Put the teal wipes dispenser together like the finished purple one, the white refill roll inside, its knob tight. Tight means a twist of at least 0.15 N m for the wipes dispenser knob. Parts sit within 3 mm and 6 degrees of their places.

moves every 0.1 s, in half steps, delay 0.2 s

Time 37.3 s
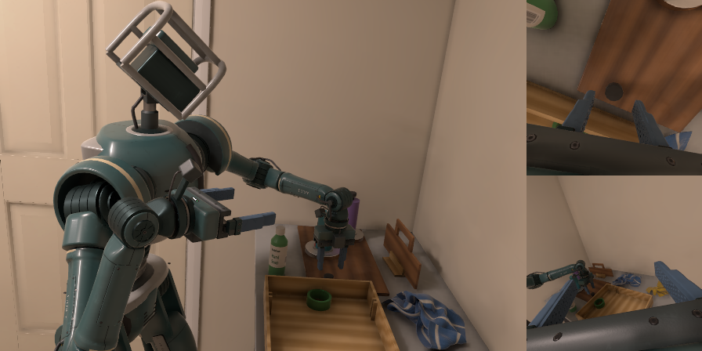C520 R502586457580506560560501420110e436654417 L566687588502600500597498524054e508635636

L499518502
L500534500
L500542500
L498538499
L498526499
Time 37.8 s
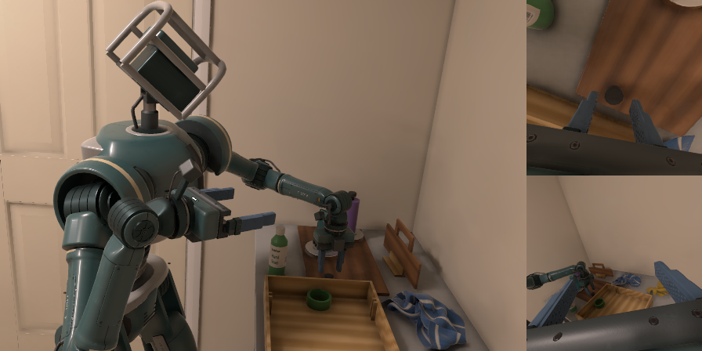C520 R502586457580506560560501420110e436654417 L566691588502600500597499524046e507636636

L500512500
hold
hold
L500500500500500500481
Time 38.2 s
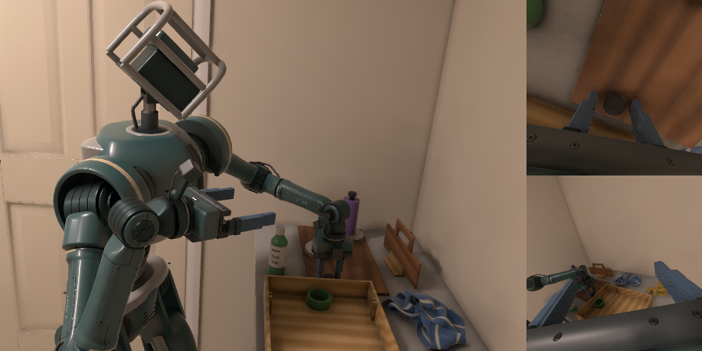C520 R502586457580506560560502420110e436654417 L566697588502600500597499523046e507638635

hold
hold
hold
L500500500500500500497
